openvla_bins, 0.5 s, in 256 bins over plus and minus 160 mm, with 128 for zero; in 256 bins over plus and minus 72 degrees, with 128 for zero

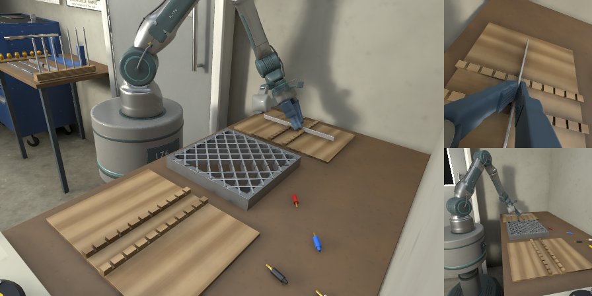R 280 -82 1092, 45 89 1, -63 33 -71, 3. Base. Camera 1273, 6 -88 -47

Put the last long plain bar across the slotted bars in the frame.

125 108 110 128 132 131 0 128 128 128
